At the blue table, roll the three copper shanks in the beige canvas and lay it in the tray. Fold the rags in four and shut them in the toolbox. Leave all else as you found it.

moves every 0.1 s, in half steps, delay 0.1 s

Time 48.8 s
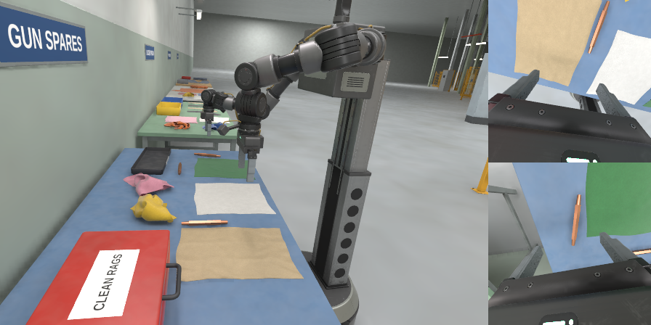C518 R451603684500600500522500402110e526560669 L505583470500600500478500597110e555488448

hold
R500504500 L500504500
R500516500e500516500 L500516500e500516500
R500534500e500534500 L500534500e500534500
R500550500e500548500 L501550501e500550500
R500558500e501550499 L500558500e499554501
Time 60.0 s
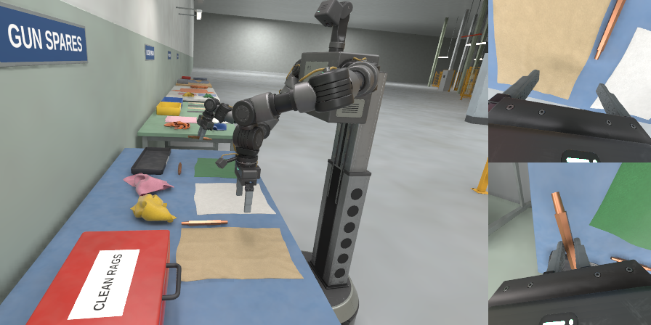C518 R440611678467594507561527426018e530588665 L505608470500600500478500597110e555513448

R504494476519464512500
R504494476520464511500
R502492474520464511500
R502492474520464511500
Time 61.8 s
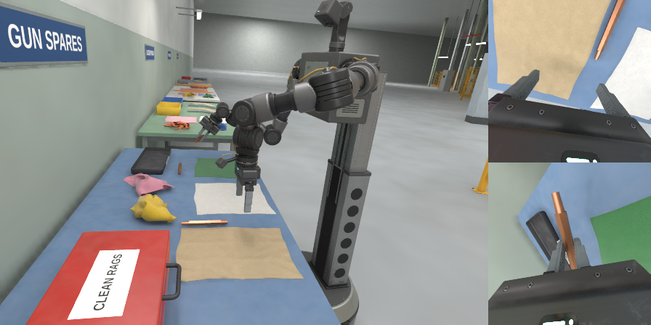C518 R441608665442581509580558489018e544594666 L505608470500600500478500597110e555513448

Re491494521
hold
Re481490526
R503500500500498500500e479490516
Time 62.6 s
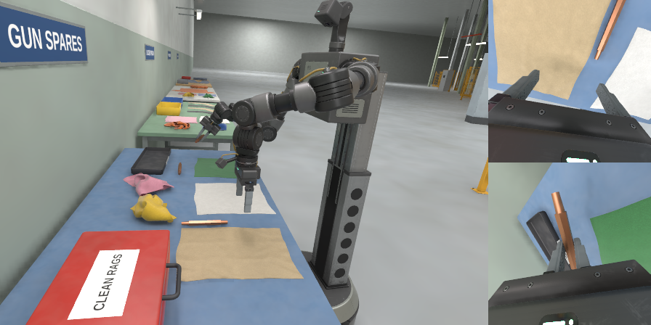C518 R441608665442581509580559490018e538590675 L505608470500600500478500597110e555513448

Re468476536
Re468472545
Re467464554
R499500499e467458563
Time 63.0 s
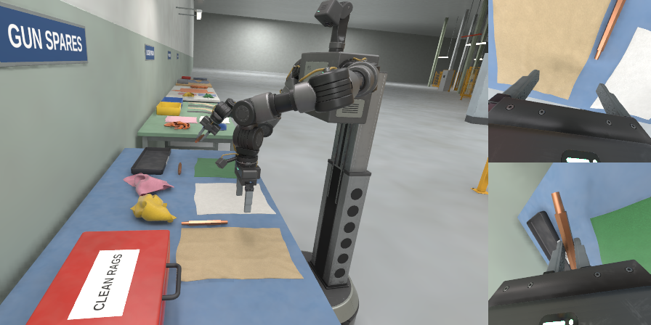C518 R441608665442581509580559490018e532584684 L505608470500600500478500597110e555513448

Re466450570
Re468442574
Re466434573
Re466430567
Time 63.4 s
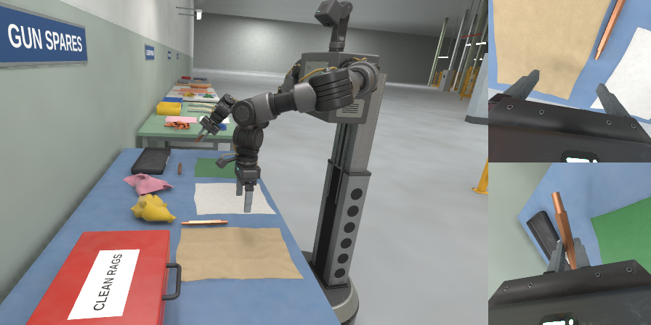C518 R441608665442581509580559490018e526574698 L505608470500600500478500597110e555513448

Re465428563
Re464426555
Re466426545
R501498501e477446530
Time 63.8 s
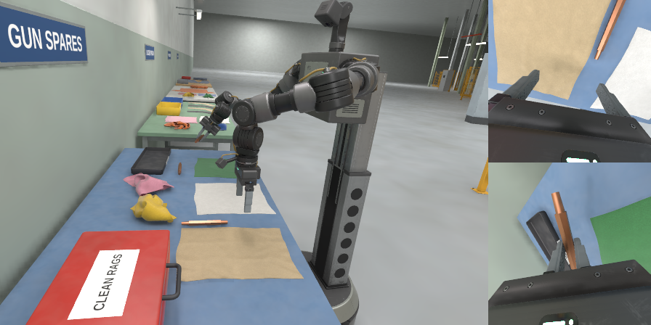C518 R441608665442581509580559490018e519560709 L505608470500600500478500597110e555513448

hold
hold
hold
R518498487500498494500 L495504514500508500495
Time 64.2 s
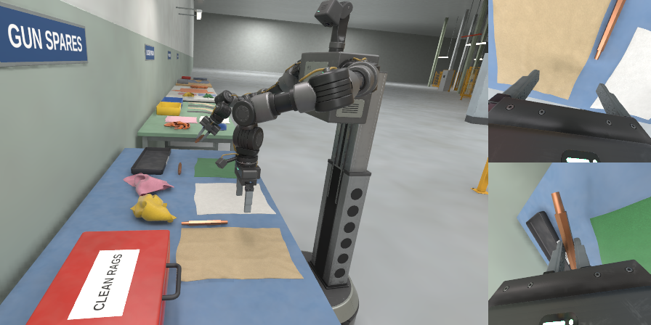C518 R441609665442581509581558490018e518557711 L505608470500600500478500598110e555513448

R536498471500494489500e480492483 L488506527500518500486
R551498458501490484500e466478481 L482510539500524500500
R557498452501490482500e447448486 L481512543500528500500
R564498450501488479500e435418490 L478514549500530500490
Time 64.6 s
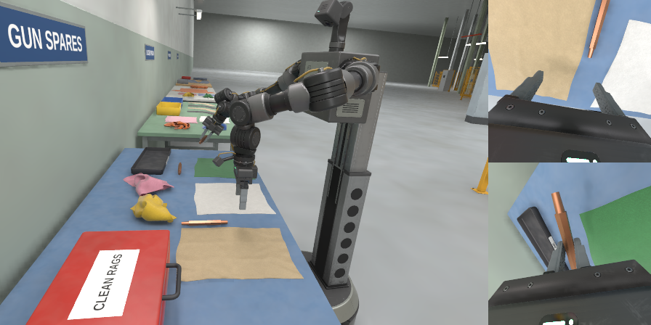C518 R449609658449586506586551494018e512552708 L502609477500600500492500600096e550514451

R574496446501488476500e428400486 L474514556500534500500
R582498443501486473500e430402472 L473514560500538500491
R586498441501486470500e437418459 L473514563500540500500
R586498441501486470500e445434450 L473514563500540500491
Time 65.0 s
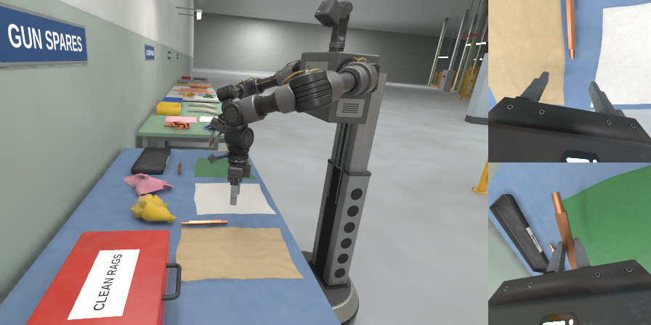C518 R466608646466594502594534503018e499535704 L496613489500600500520500598071e541515458

R588496437502486472500e449446443 L472516564500540500500
R588496437501484473500e453444436 L472516564500540500490
R586496436501484473500e456446433 L470516563500538500500
R588496437502484472500e457444426 L472516564501538501491
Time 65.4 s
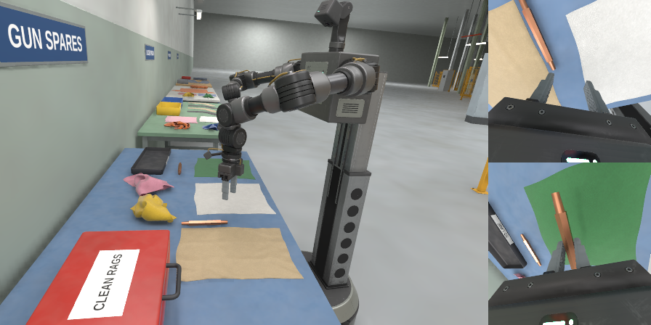C518 R480608635480598500597520512018e490525692 L491615500501600500542500591059e533517468

R589494436501484470500e461444419 L472516564501540501500
R579494443501486473500e469448423 L476514557500536500496
R564494453500488480500e477456434 L480510547500530500500
R545496468500492486500e486470451 L487506531500520500500
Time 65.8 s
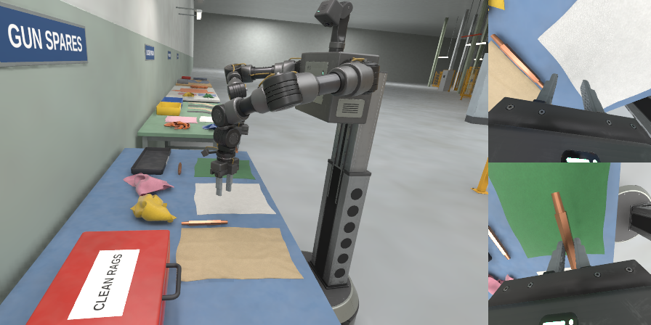C518 R495607625497600500598503521018e484515678 L486618512501600500563500578046e526519477

R524498484e494484475
Re498492490 L499500504
hold
hold
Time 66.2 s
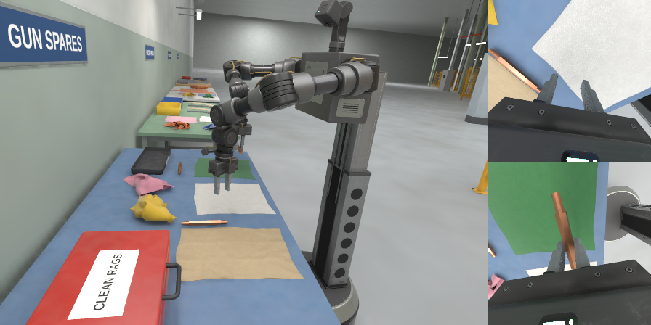C518 R498607623500600500598500522018e483513675 L485619513500600500566500575046e525519479

hold
B502500495
B505500485
B510500472
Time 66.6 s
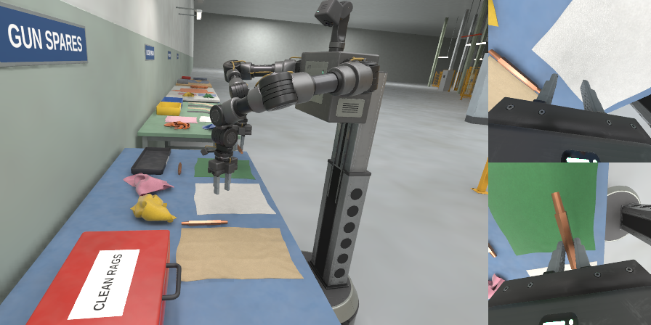C518 R498607625500600500598500520018e483513677 L482619516500600500568500574046e522519480

L497500503 B514499459
R499500504 L496502504 B518499447
R499500504 L497500506 B522499438
L499500504 B525499432
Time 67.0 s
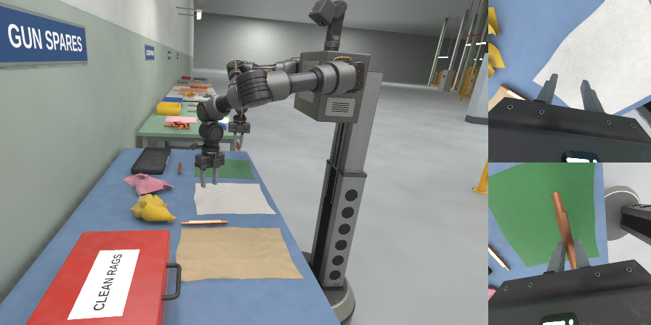C518 R496607638500600500600500507018e489513693 L466619533500600500577500564046e499519492

B526498425
R501498501 B527498419
B528498420
B528498421
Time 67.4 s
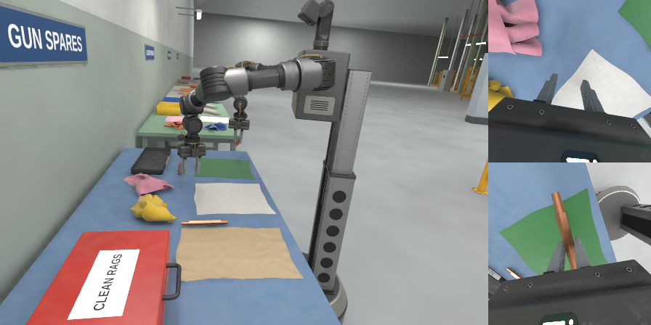C518 R497607661500600500599500484018e503513715 L444619565500600500589500545046e468519518

B527498424
B525498429
B523498436
R501498499 B519499446
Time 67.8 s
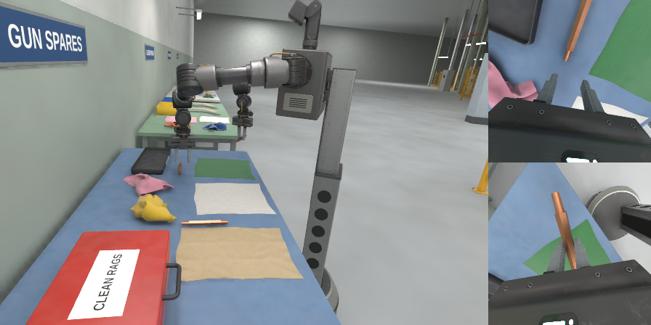C518 R503607683500600500593500462018e519513733 L429619601501600500597500524046e444519547

B515499457
R500498497 B511499468
L501498496 B507499479
L501498496
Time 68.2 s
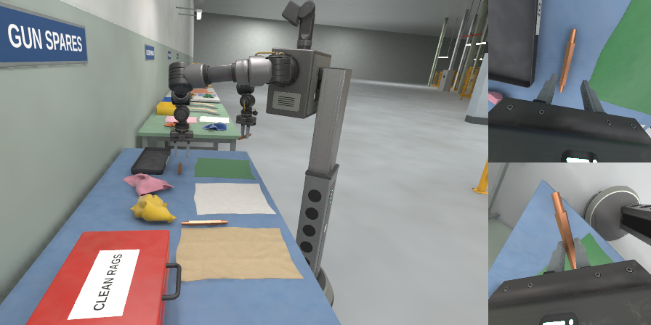C518 R506607690500600500589500455018e528513740 L427619615500600500599500516046e435519563

R498496496 L500498494
hold
R500498497
L501500501
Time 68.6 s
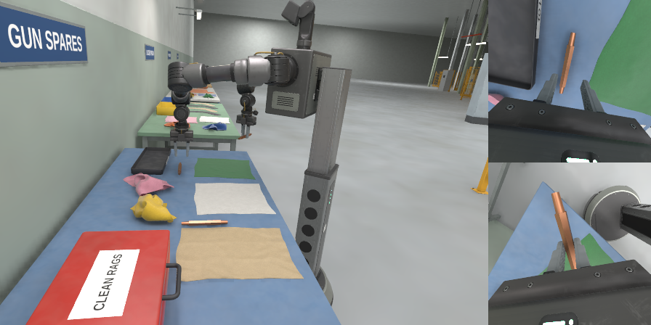C518 R506607690500600500589500455018e528513740 L427619614500600500599500516046e435519563

hold
hold
hold
hold
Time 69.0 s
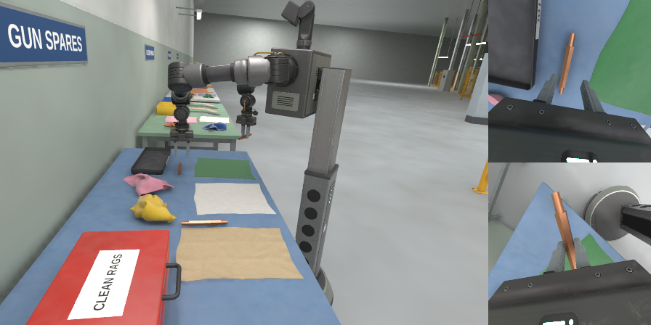C518 R506607690500600500589500455018e528513740 L427619615500600500599500516046e435519563

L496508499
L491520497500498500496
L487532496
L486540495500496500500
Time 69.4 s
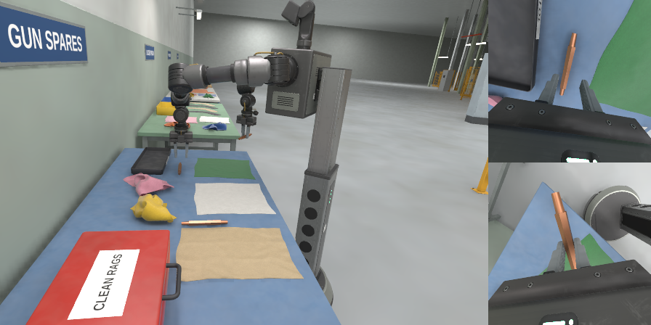C518 R506607690500600500589500455018e528513740 L425622614500600500599500517042e435521563

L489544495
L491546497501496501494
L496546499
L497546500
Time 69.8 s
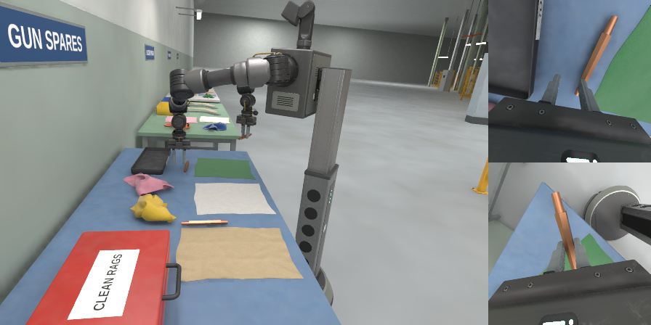C518 R506607690500600500589500455018e528513740 L423631614500600500598500519036e437527565

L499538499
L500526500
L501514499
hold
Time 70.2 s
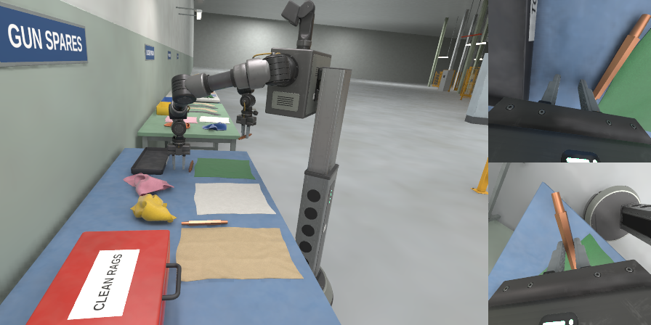C518 R506607690500600500589500455018e528513740 L423637614500600500598500519036e438531566

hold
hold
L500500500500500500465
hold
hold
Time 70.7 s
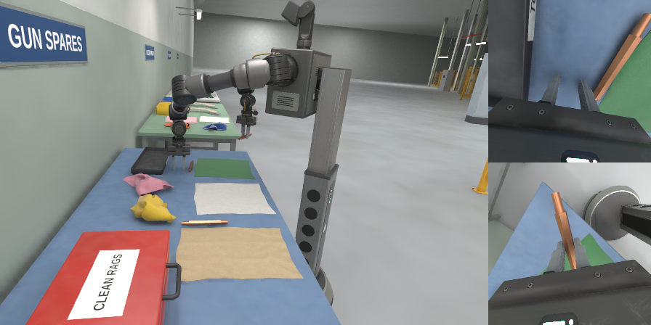C518 R506607690500600500589500455018e528513740 L423637614500600500598500519024e438531566

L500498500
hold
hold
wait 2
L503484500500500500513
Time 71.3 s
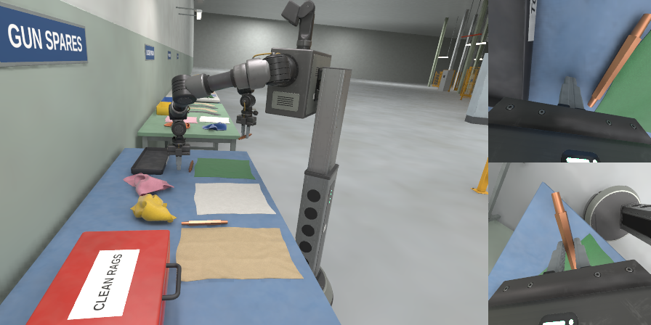C518 R506607690500600500589500455018e528513740 L423637614500600500598500519000e438531566

L504470501500502500528
L509462508
L519468515500504500526
L532476528500508500500e498480523
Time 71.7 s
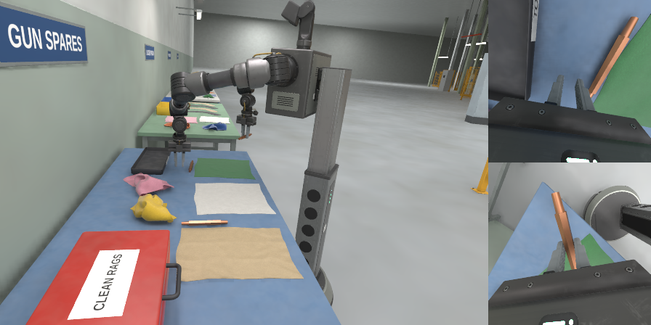C518 R506607690500600500589500455018e528513740 L426630615500600500599500517035e437528565

L542484540500512500507e502486535
L549492547500512500500
L549496544500512500500
L539506532
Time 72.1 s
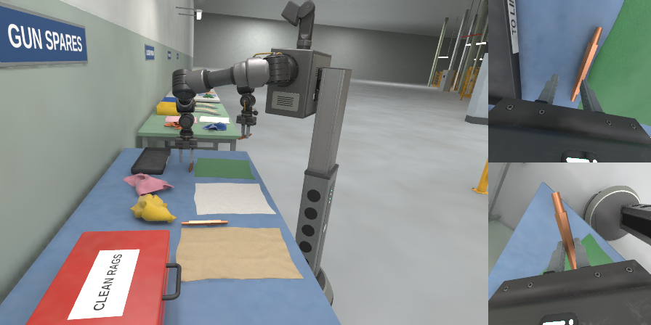C518 R506607690500600500589500455018e528513740 L433629623500600500600500510042e438526572

L526512519
L511512508
hold
hold
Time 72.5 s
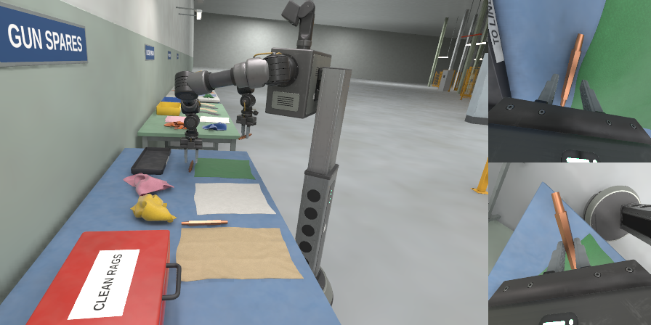C518 R506607690500600500589500455018e528513740 L437631626500600500600500508042e439528575

L501500499
hold
L501502499
L500506500
L500512500
L500516500
L500518500
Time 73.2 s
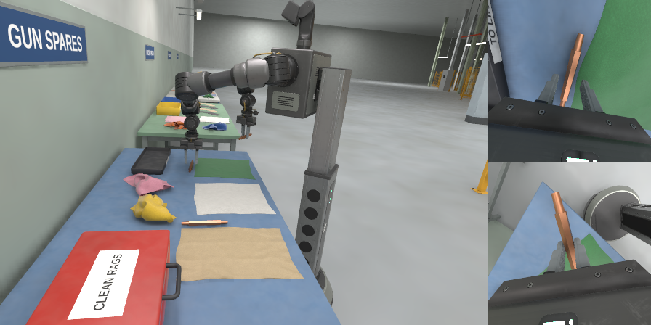C518 R506607690500600500589500455018e528513740 L437632626500600500600500508042e440529575

L500520500
L501518499
L501514499
L500508500
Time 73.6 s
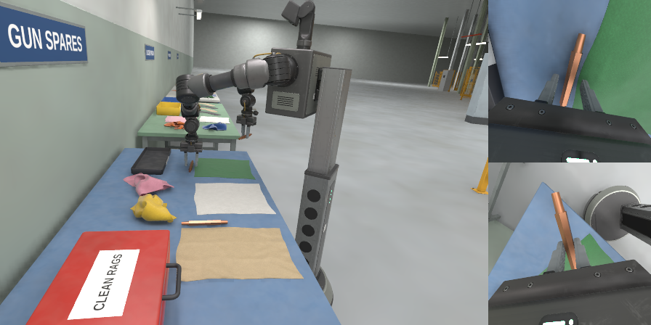C518 R506607690500600500589500455018e528513740 L437636626500600500600500508042e441532575

hold
L500500500
hold
hold
L500500500500500500495
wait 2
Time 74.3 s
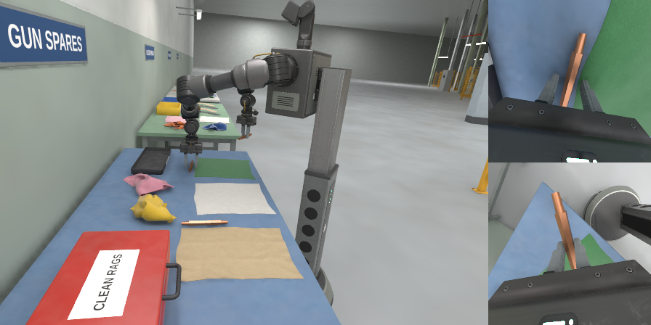C518 R506607690500600500589500455018e528513740 L437637626500600500600500508042e441532576

hold
L500498500500500500494
hold
hold
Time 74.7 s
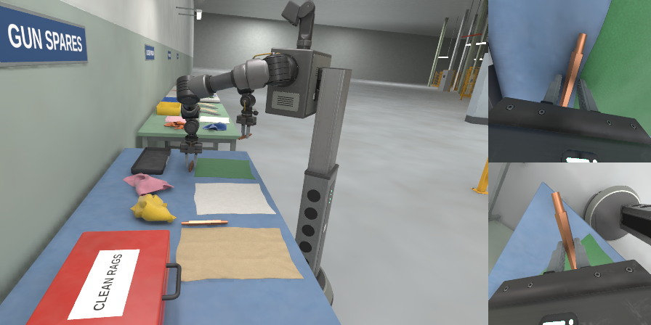C518 R506607690500600500589500455018e528513740 L437636626500600500600500508031e441532576

L501500499
L501500499500500500495
hold
hold
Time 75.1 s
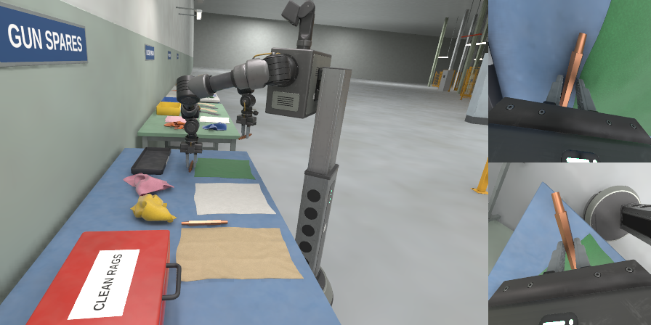C518 R506607690500600500589500455018e528513740 L437637626500600500600500508026e441532576

hold
L500500500500500500494
hold
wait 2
L500500500500500500495
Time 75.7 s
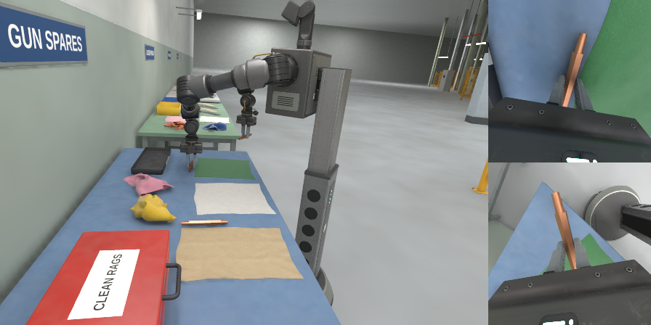C518 R506607690500600500589500455018e528513740 L437637626500600500600500508020e441532576

hold
L500500500500500500494
hold
L500500500500500500491
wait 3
L501476499
L504454498
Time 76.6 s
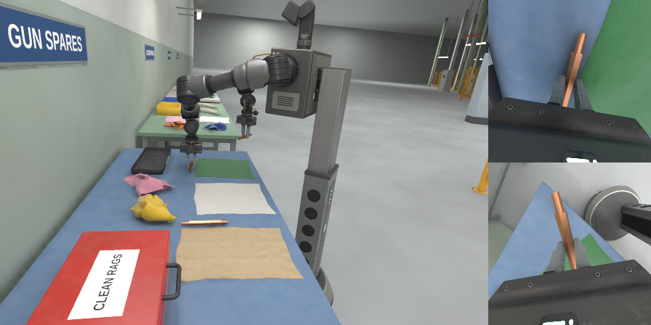C518 R506607690500600500589500455018e528513740 L437636626500600500600500508019e440532575

L508432497500504500500
L517426494500510500500e483446486
L522428494500520500500
L531440494497528500500
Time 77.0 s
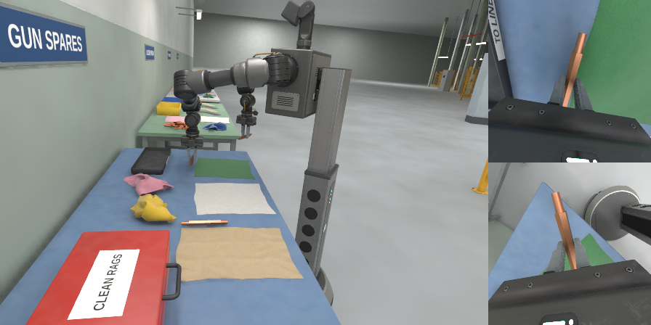C518 R506607690500600500589500455018e528513740 L440622625500600500600500502019e437522572

L540450496499532499500
L548454496500534500500
L558458494500534500500
L568464496500536500500
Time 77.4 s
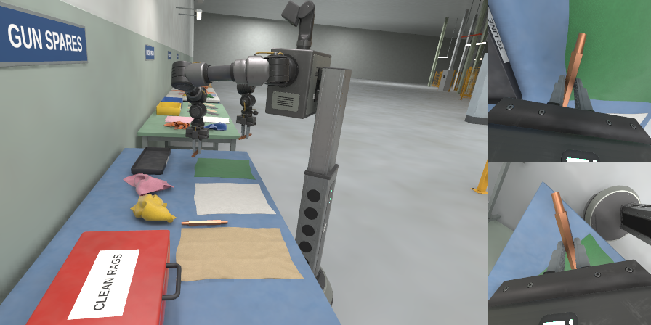C518 R506607690500600500589500455018e528513740 L447614624500600500598500482019e436516572

L578472497499536499500
L582478498499534499500
L572486497500526500500
L554492499500520500500e505492521
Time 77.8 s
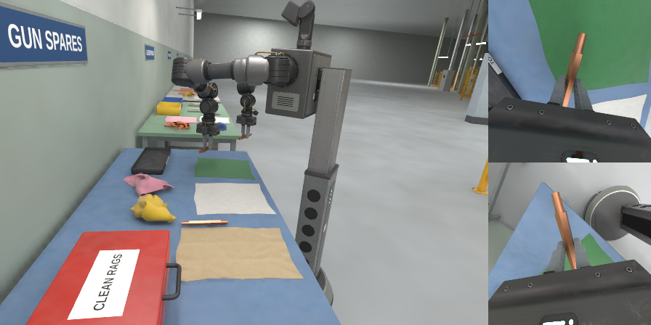C518 R506607690500600500589500455018e528513740 L462609623500600500592500460019e437514576

L530498498
hold
hold
hold
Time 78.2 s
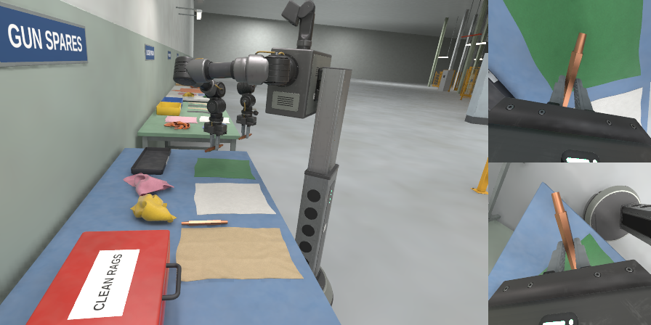C518 R506607690500600500589500455018e528513740 L467609623500600500589500454019e438513578

hold
B500500498
B500500490
B500500478
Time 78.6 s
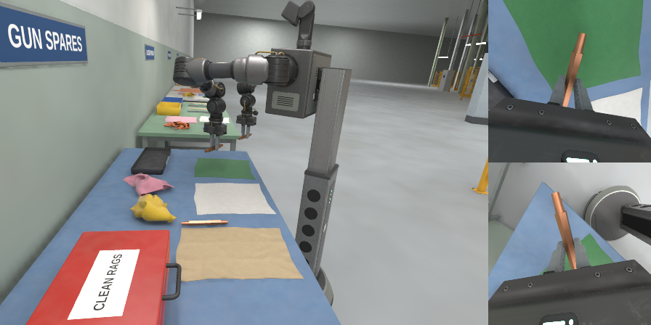C518 R507607690500600500589500454018e530513741 L467609624500600500589500454019e437513579

B501500466
R503500503 L503498503 B500500455
B500500446
R504498501 L503498503 B500500437
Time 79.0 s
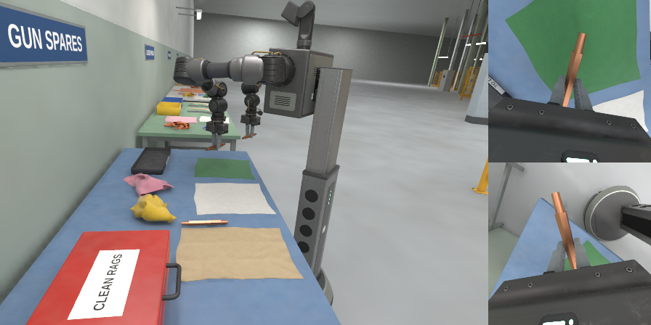C518 R518608698500600500582500443018e547513745 L470609637500600500582500443019e436513596

B500500430
L501498501500502500500 B499500425
B499500421
B499500417
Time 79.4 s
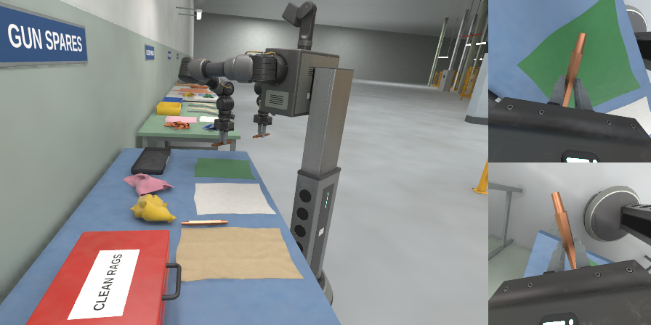C518 R537607706500600500571500429018e578513747 L479609655500600500570500429019e438513625

B499500416
B499500418
B499500421
B499500425
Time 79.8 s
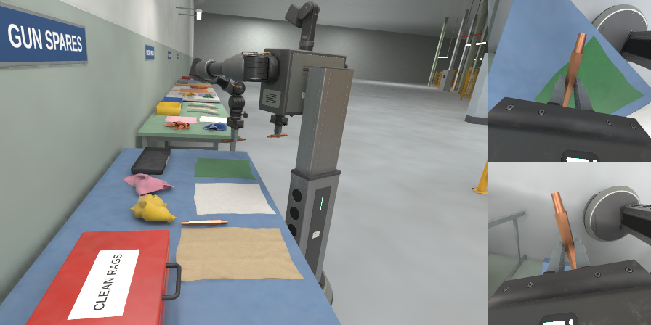C518 R564607712500600500552500415018e613513742 L495609676500600500551500414019e448513656

B499499432
B499499439
B499499448
B499499458
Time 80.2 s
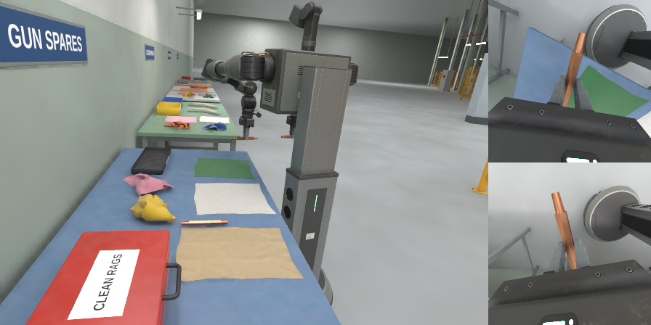C518 R587607711500600500533500406018e638513732 L512609691500600500532500405019e460513678

B499499469
R497498500 L497498497 B499499480
hold
R496498499 L497498497500498500500 B495499498
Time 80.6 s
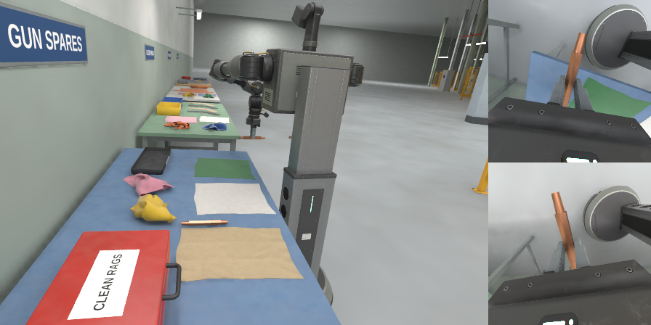C518 R594607710500600500527500404018e646513728 L518609694500600500526500403019e465513685

B488499501
B480499498
B472500494
B464500490
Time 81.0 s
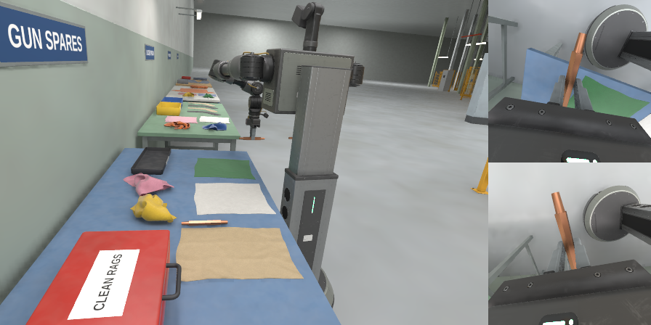C518 R593608705500600500529500404018e645513722 L517609688500600499529499404019e465513676

B457500490
B450501490
L499498499 B444501490
B439501492
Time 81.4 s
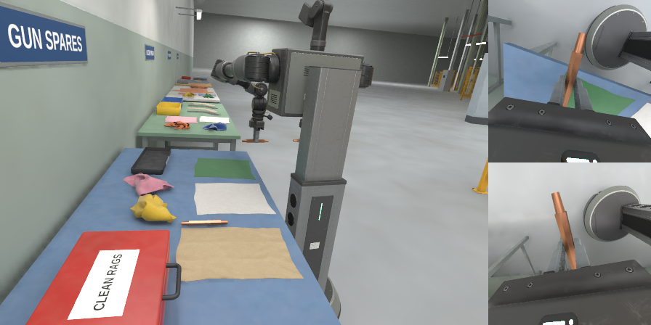C518 R600608684500600500528500404018e652513702 L525609667500600499528500404019e472513657

B435502494
B431502494
R501498499 B428502495
B425502498
